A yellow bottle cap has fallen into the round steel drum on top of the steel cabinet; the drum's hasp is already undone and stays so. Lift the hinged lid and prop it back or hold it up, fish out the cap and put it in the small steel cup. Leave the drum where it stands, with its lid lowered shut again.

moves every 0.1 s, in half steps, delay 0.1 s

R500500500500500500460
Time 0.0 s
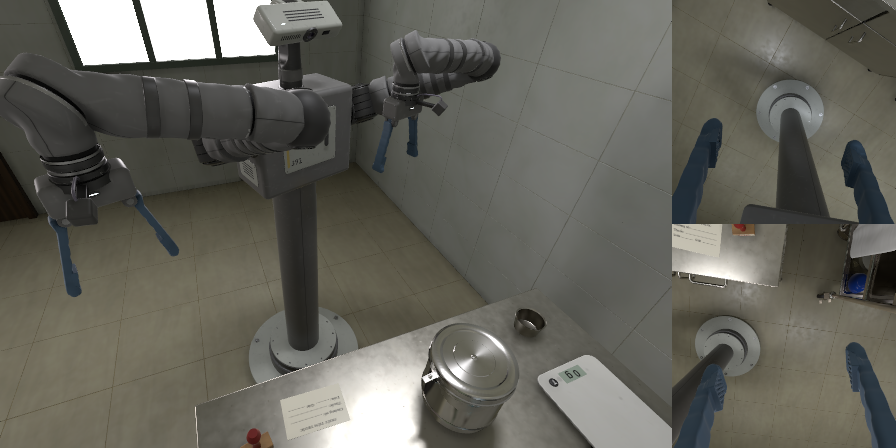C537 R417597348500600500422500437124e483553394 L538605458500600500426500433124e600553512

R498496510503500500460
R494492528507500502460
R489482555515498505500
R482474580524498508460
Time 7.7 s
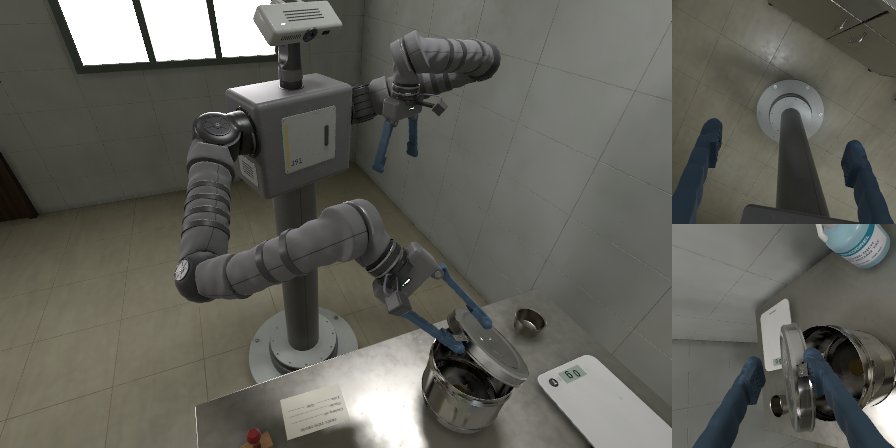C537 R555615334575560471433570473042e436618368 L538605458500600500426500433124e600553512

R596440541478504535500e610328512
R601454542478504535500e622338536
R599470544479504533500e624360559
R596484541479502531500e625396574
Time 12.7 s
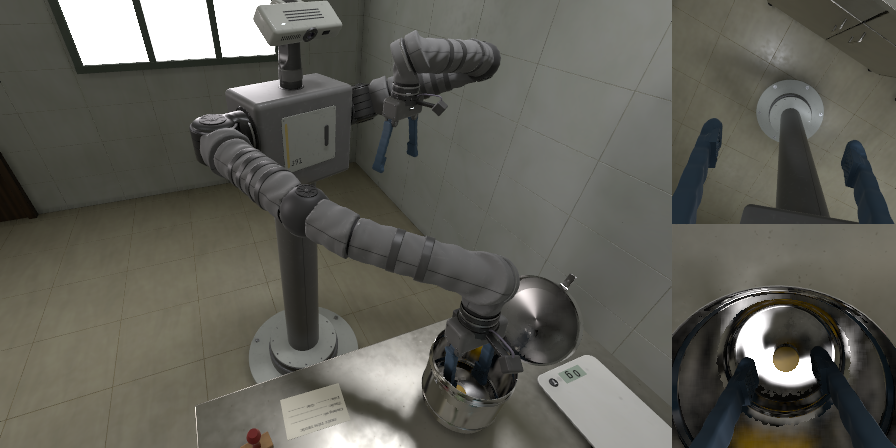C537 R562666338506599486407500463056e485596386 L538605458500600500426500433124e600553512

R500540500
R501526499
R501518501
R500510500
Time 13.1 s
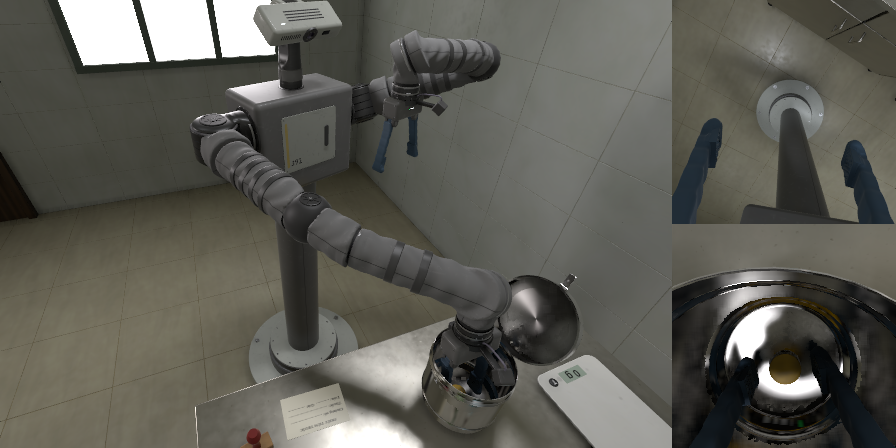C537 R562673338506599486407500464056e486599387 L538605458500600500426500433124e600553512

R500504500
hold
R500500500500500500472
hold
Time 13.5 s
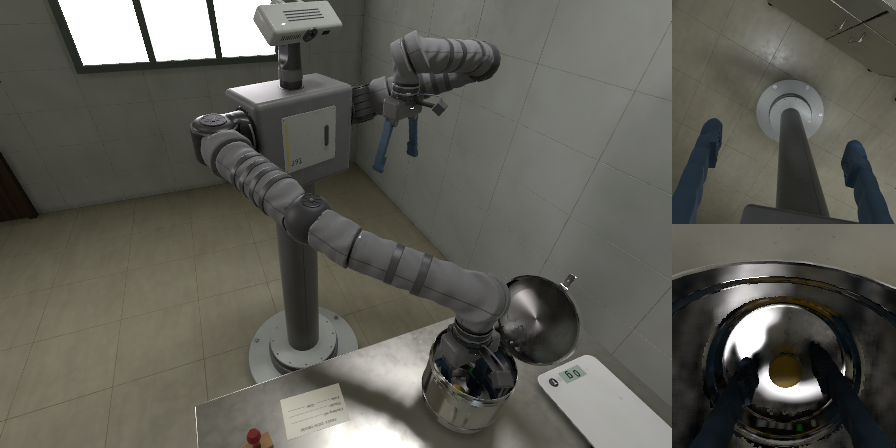C537 R562674338506599486407500464056e486600387 L538605458500600500426500433124e600553512

R500500500
hold
hold
hold
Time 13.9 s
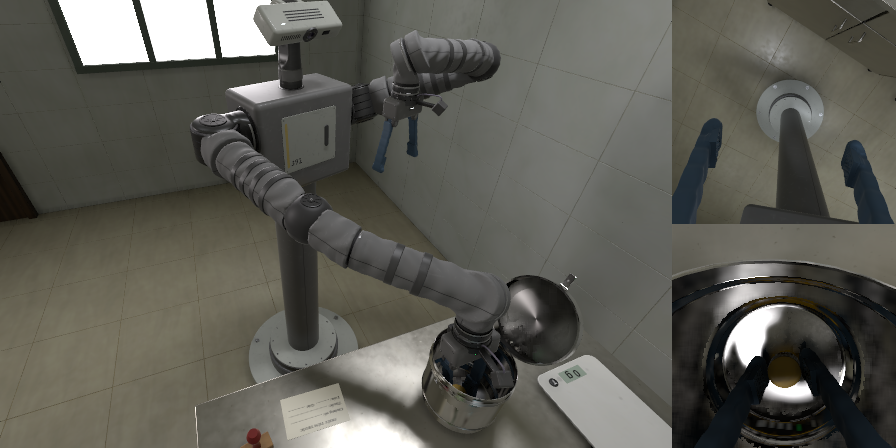C537 R562674338506599486407500464033e486600387 L538605458500600500426500433124e600553512

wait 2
R500488500
R500474500
R500448500
R500428500
R500404500
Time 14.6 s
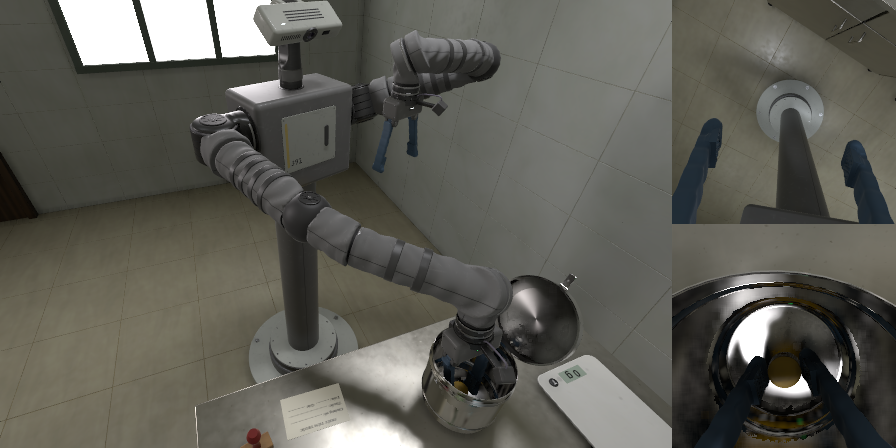C537 R563668338506599485407500464033e484595385 L538605458500600500426500433124e600553512

R500386500
R497378506500498500500
R495380515500496500500e482438487
R492394535496492498500
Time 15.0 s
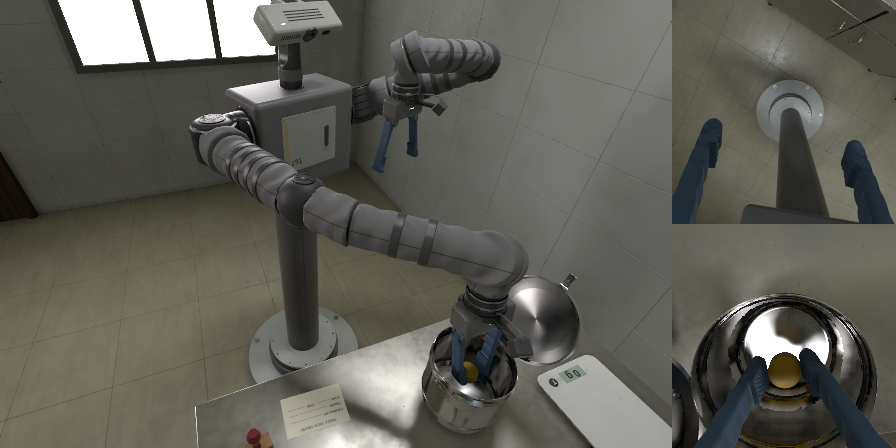C537 R562648339506599485407500463033e482583383 L539605458500600500426500433124e600553512

R487408556494486497500
R481426582493480496500
R477438598492474494500
R484452606492472494500
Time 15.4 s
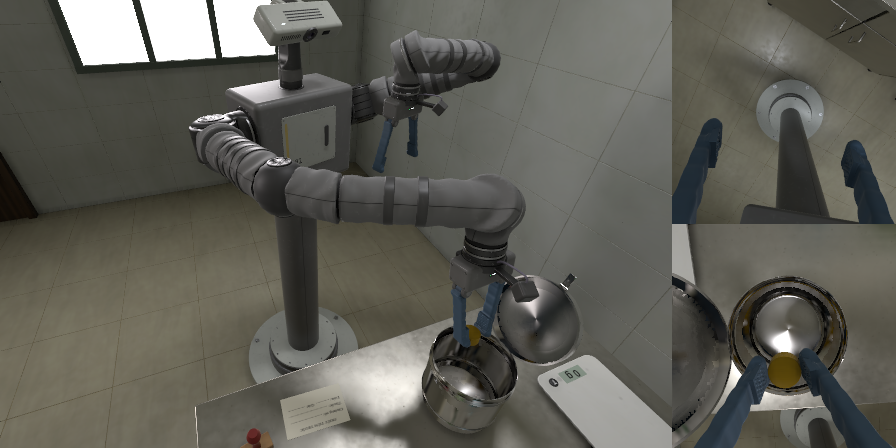C537 R560631350511598481411501454033e470574376 L538605458500600500426500433124e600553512

R498458606492474494500
R526468594493476496500
R554478581493480496500
R586488568494484497500e571500546
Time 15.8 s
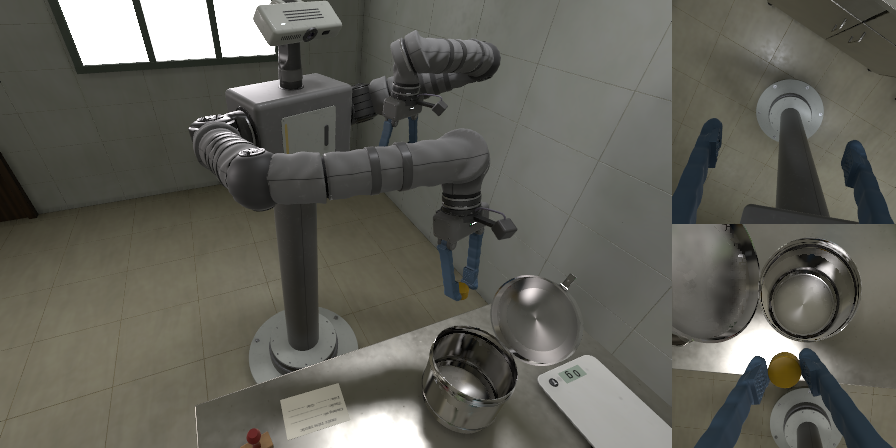C537 R562624368518596477420501440033e469570377 L538605458500600500426500433124e600553512

R607496558496486496500
R617502551496488496500
R618508546493486493500
R612520537490482490500
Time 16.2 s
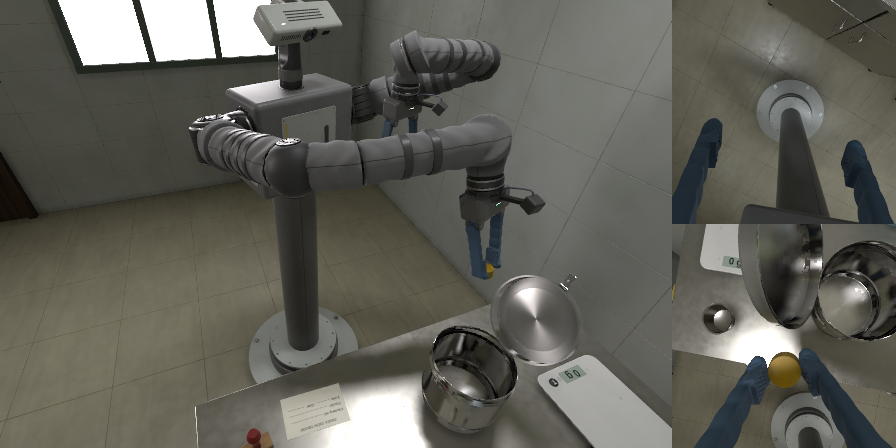C537 R578623377520595477425500434033e482571386 L538605458500600500426500433124e600553512

R605536527490478487500
R596554514489474483500
R590568505486468480500
R584580498485466476500
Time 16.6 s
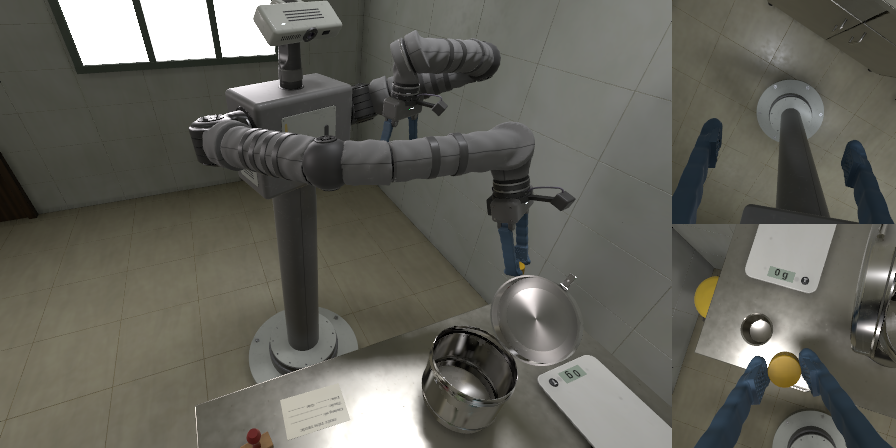C537 R598628383529592475434501425033e495576398 L539605458500600500426500433124e600553512

R578584495485466476500
R565588496486470480500e505582506
R554588496489474483500
R537588495492482488500
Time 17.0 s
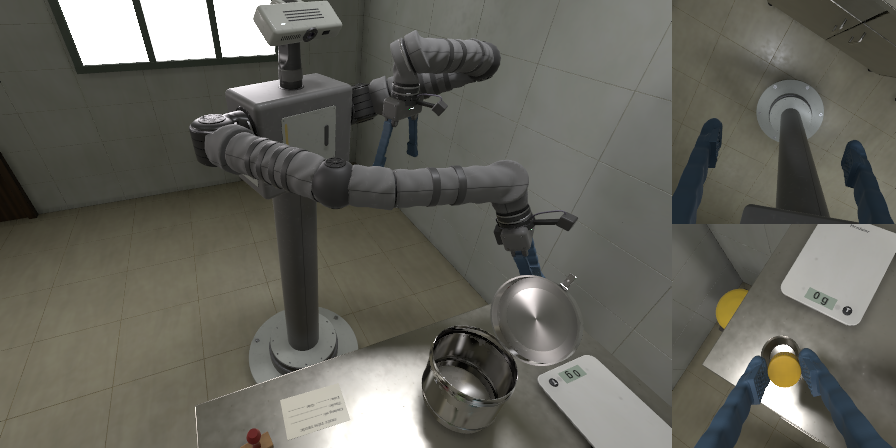C537 R613645382547585475452501412033e499593401 L538605458500600500426500433124e600553512

R523584495495488491500
R510574496496492493500e498538504
R506560497
R502540496
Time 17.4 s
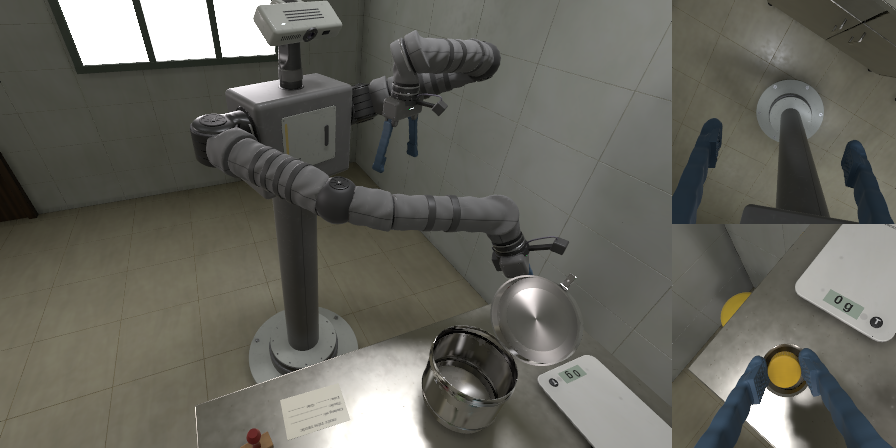C537 R617660382553581476459500409033e499601403 L538605458500600500426500433124e600553512

R500526500
R500512500
R500506500
hold
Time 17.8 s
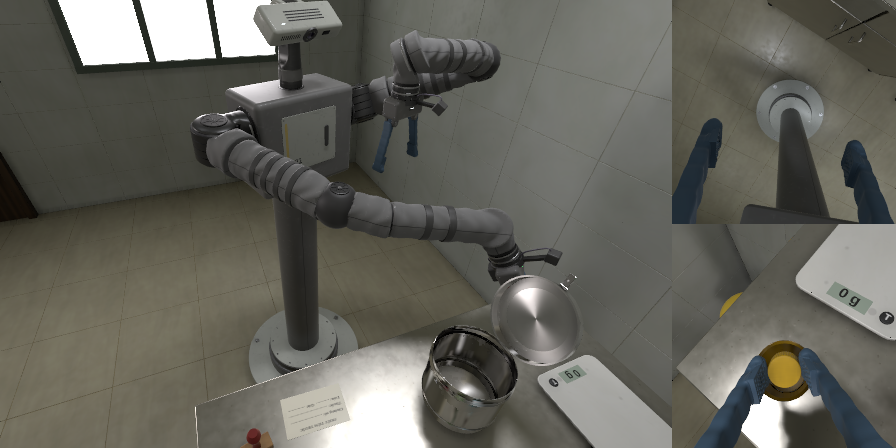C537 R617664381554581476460500408033e499602403 L538605458500600500426500433124e600553512

hold
hold
R500500500500500500512
hold
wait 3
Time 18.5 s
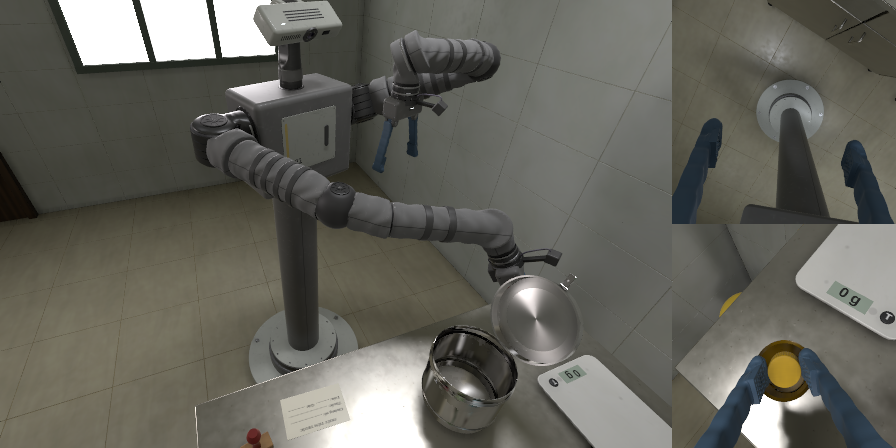C537 R617664381554581476460500408040e499602403 L538605458500600500426500433124e600553512

hold
hold
hold
R500488500
R499472499
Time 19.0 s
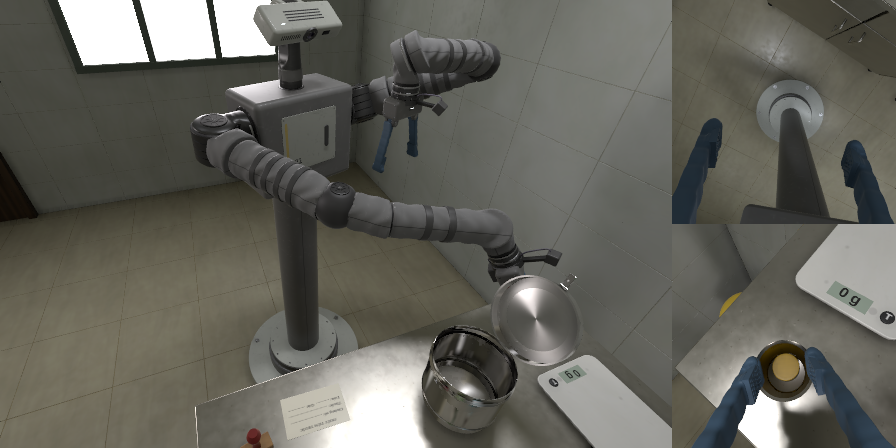C537 R617664381554581476460500408045e499602403 L538605458500600500426500433124e600553512

R497448494501506499500
R493428490500512497481
R491410484502520496500
R488398478503528494500
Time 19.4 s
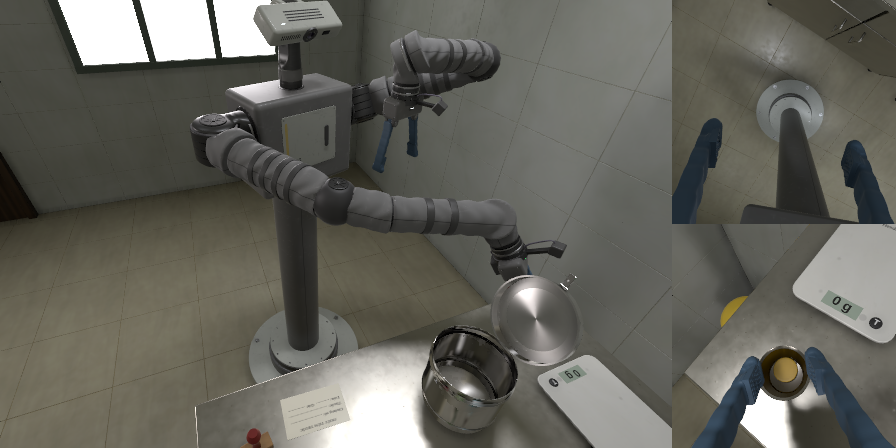C537 R617654380554580474455501410045e498595400 L538605458500600500426500433124e600553512

R484392471504534493500
R482388470503538492500
R480386470503542492500
R480386470505542490500e501438510
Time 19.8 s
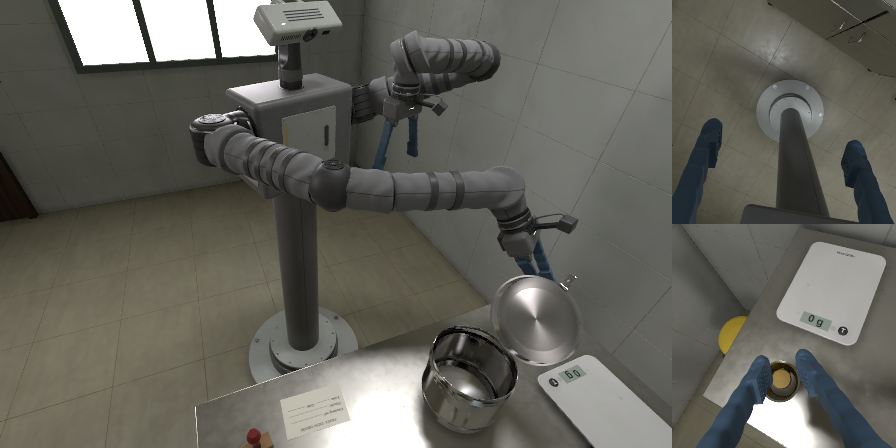C537 R613634375551578464437505422026e497583399 L538605458500600500426500433124e600553512

R480388467505542490500e505442517
R478388465505542490500
R478388468503542492500
R475392468503540492500
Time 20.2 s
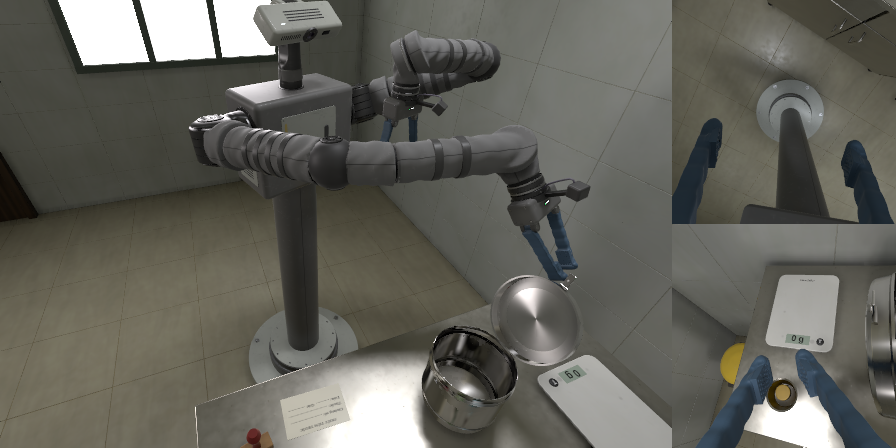C537 R610616370546577455421511439026e497575401 L538605458500600500426500433124e600553512

R470410465502536493500
R463430464503530494500
R456458462502520496500
R450480462500512497500
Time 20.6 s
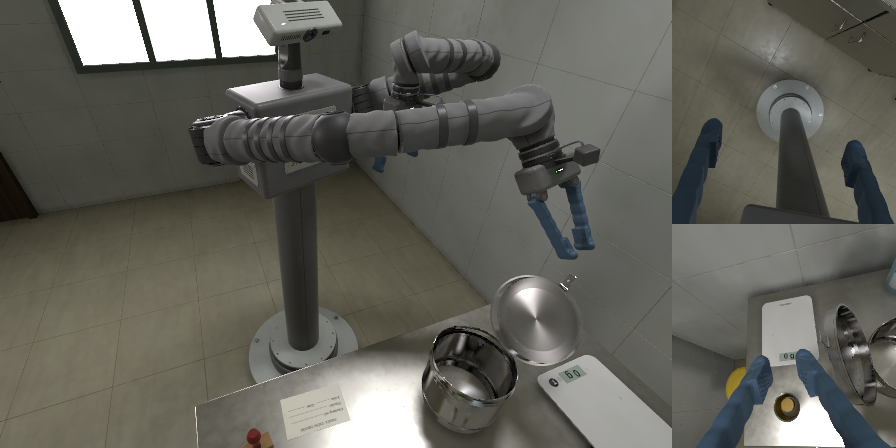C537 R604597363537576446409517461026e497563405 L538605458500600500426500433124e600553512

R454498466
R465504475
R481506488
hold
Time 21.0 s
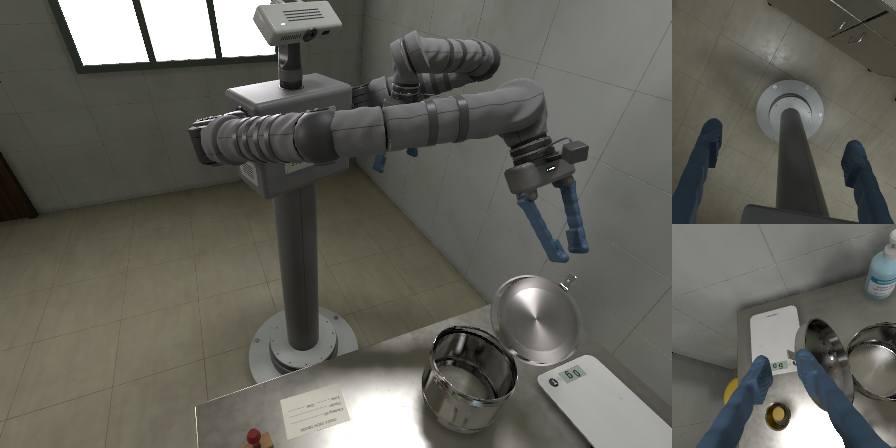C537 R596597358536575445408518464026e490562396 L538605458500600500426500433124e600553512

hold
hold
R504506496
R507514490
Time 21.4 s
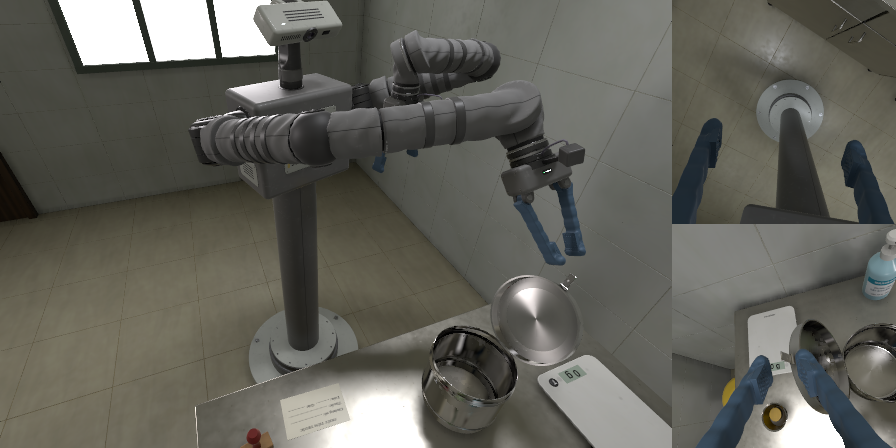C537 R595597357536575445408517464026e490562396 L538605458500600500426500433124e600553512

R513524482
R513530476500500500490
R509528475501500499500
R499522476503500494500
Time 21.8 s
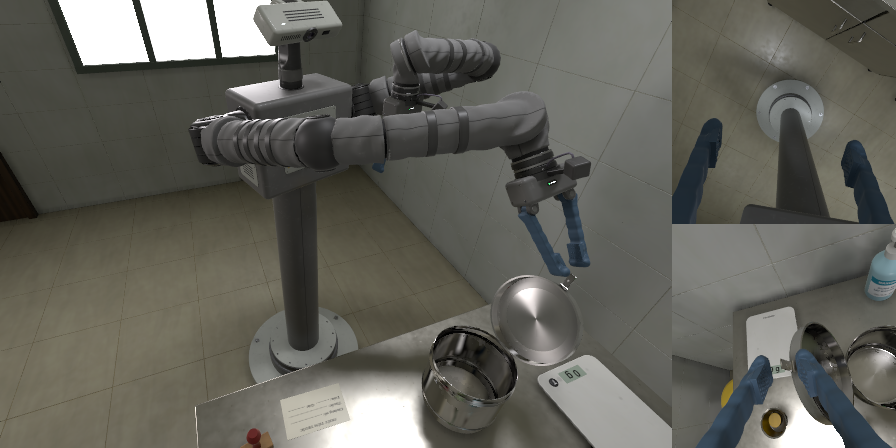C537 R598602353536576445408518464026e492566397 L539605458500600500426500433124e600553512

R482508475506500492500
R467498474507498487500e447510440
R448490472510498485500e423510421
R433488470512498481500
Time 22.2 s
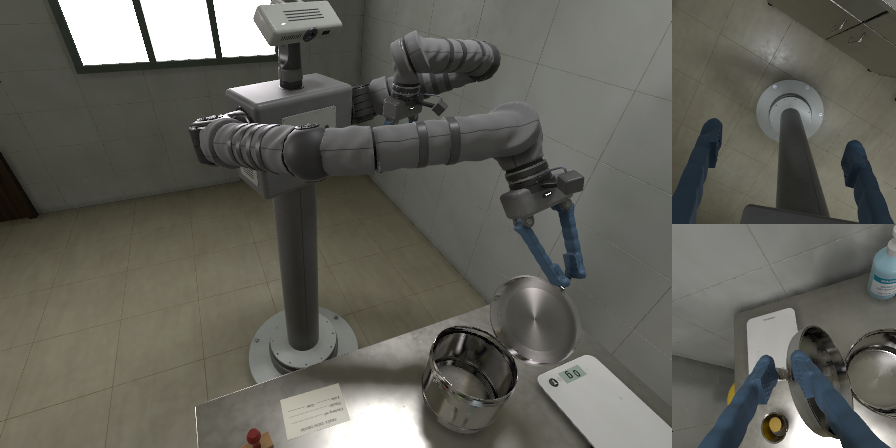C537 R593602349542575448410525464016e483567388 L539605458500600499426500433124e600553512

R416488466516498476500
R405496463519498474526
R398508459521498469500
R395522459522496465500
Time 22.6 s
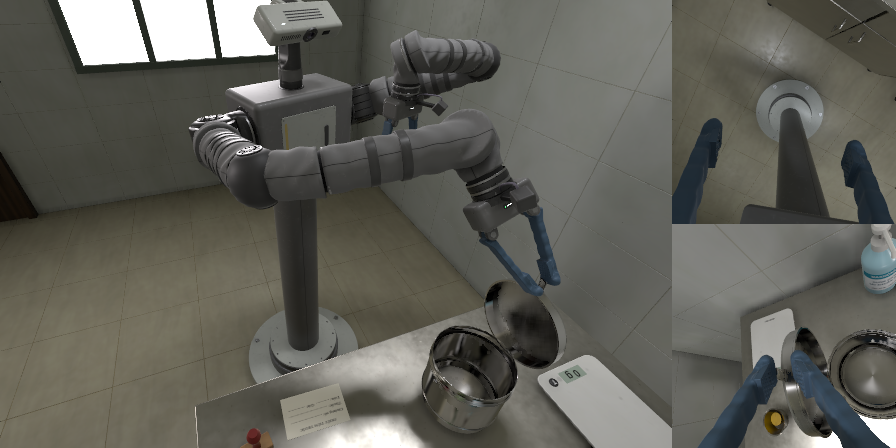C537 R579601344553572455415541467016e466570375 L538605458500600499426500433124e600553512

R397538457522496465500
R398554459522496465500e348606459
R406570462521494467500
R416584464521494467500
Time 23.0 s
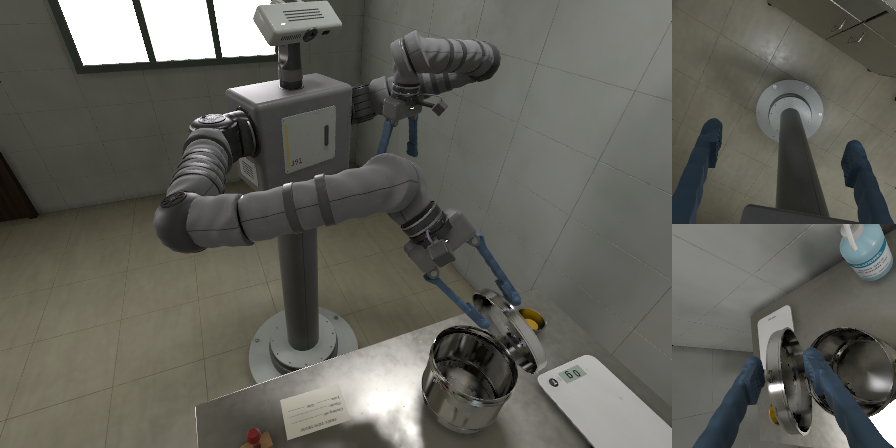C537 R560608336569564466427563472042e438585364 L538605458500600499426500433124e600553512

R430592470519494468500
R443596477518494469500
R457590483515496472500
R468580486513496476500
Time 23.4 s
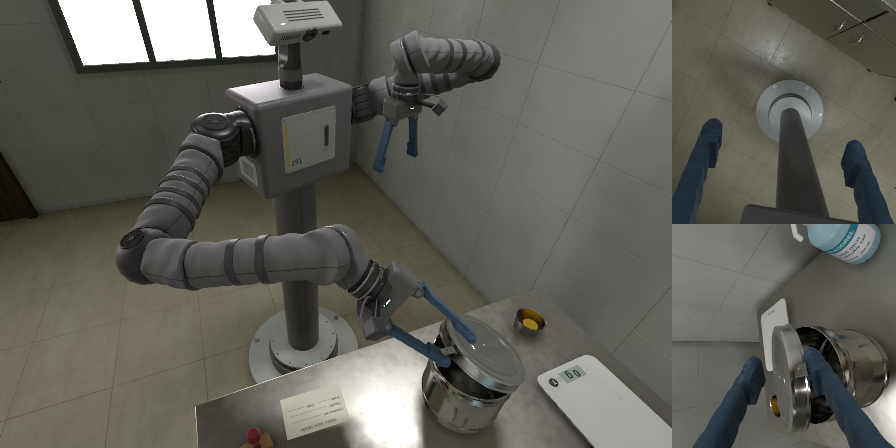C537 R546627331583551476444580478042e412608365 L538605458500600499426500433124e600553512

R480562491510496482500
R487546495507498487500
R492530497503500492500
R496520498503500494500
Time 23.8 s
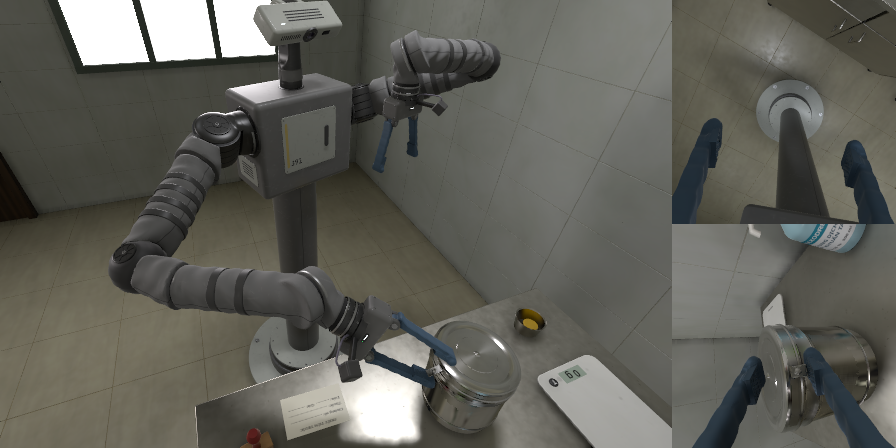C537 R543637330587544480452586482042e407615368 L538605458500600500426500433124e600553512

R500512500
R500510500501498499500
R501508501
R500506500501500499500
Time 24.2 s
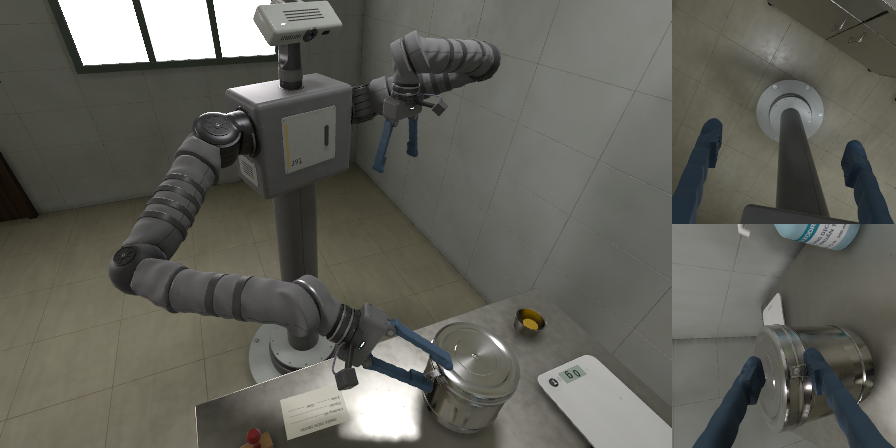C537 R543639330588543481454587482042e406616368 L538605458500600500426500433124e600553512

R500506500
R500504500500500497500
R500504500
R500506500
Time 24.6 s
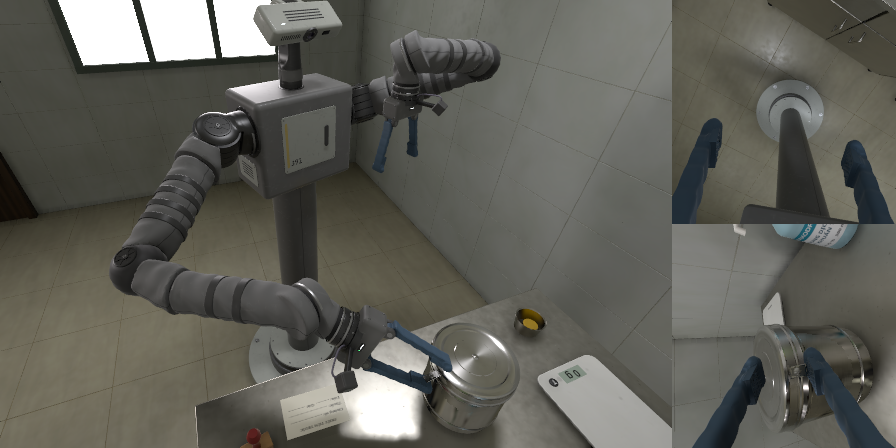C537 R543640330589542481455588482042e406617369 L538605458500600500426500433124e600553512

R500506500501500499500
R500506500
R500504500
hold
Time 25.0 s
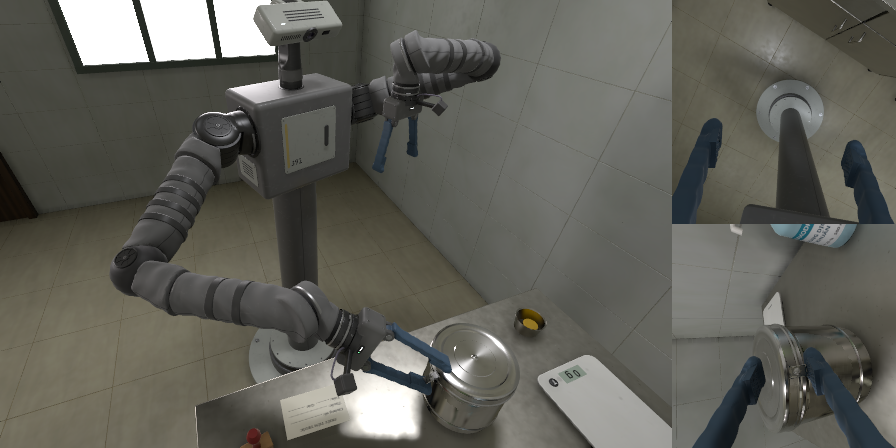C537 R543641330589541481456588483042e406618369 L538605458500600500426500433124e600553512

hold
R494502500
R487504501
R476502504
R464494506
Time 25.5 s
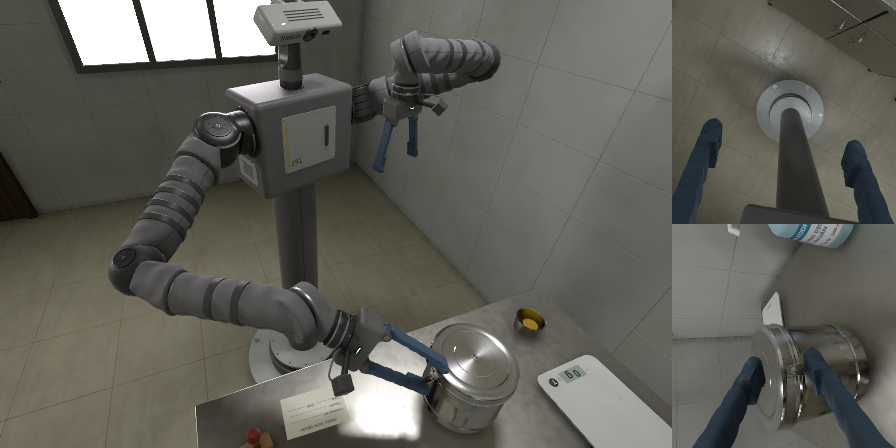C537 R541641330589541481456588483042e404618369 L538605458500600500426500433124e600553512

R449480507
R437468510501498499540
R433452511501498499540
R435438512500500500540
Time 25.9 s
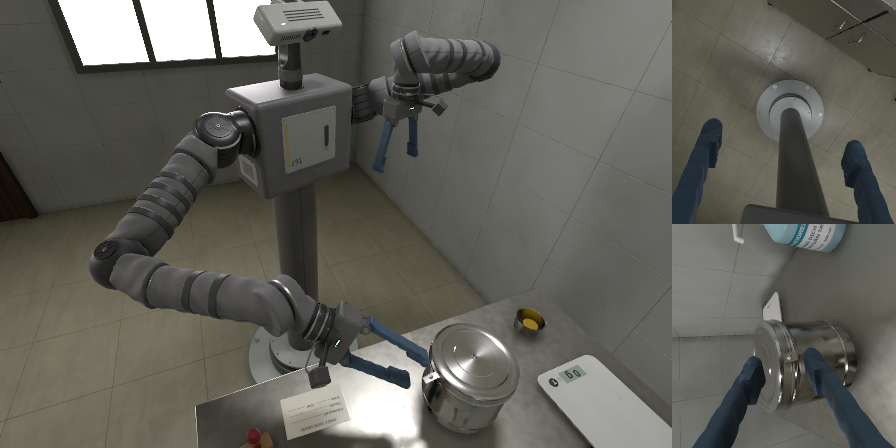C537 R530636332589541481456588483044e393614371 L538605458500600500426500433124e600553512

R440428512500500500540
R447426511500500500540
R460438507500498500540
R472454505500498500540
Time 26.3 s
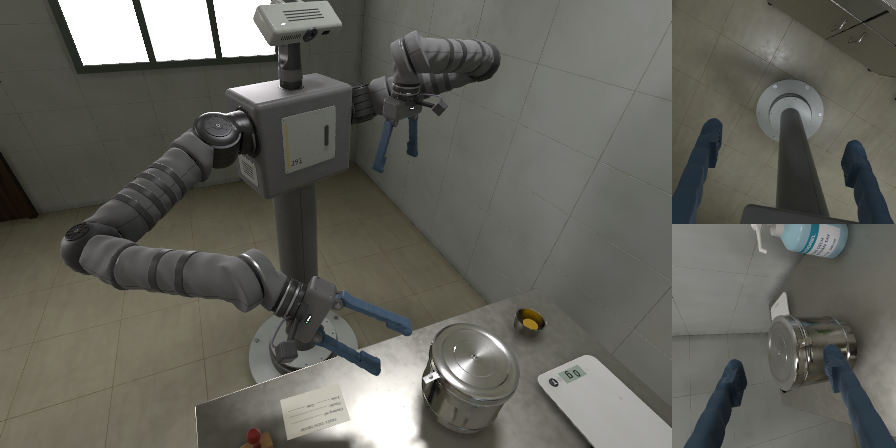C537 R521624334589541481456588483082e385608373 L538605458500600500426500433124e600553512

R484474504500500500539
R493488501500500500500
hold
hold
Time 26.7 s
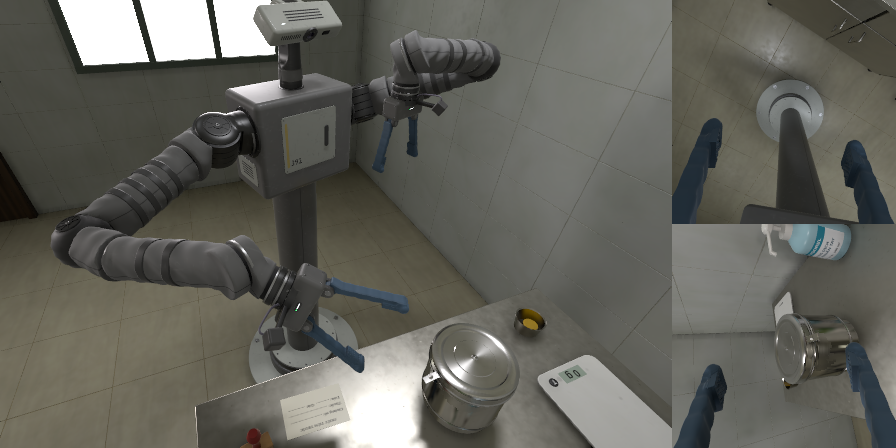C537 R518620334589541481456588483124e382605374 L538605458500600500426500433124e600553512

hold
hold
hold
hold
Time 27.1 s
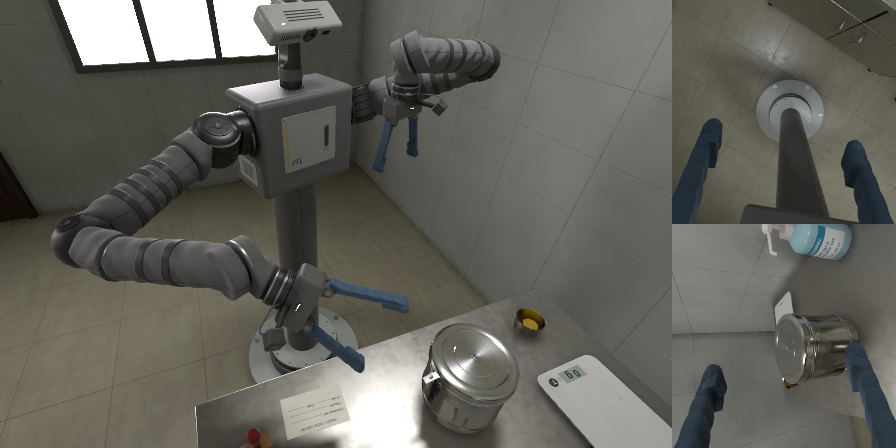C537 R518620334589541481456588483124e382605374 L538605458500600500426500433124e600553512

hold
hold
hold
hold
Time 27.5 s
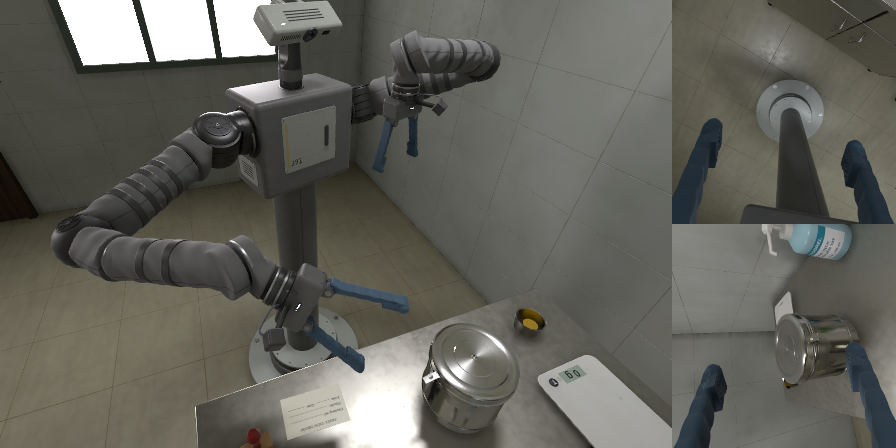C537 R518620334589541481456588483124e382605374 L538605458500600500426500433124e600553512

done
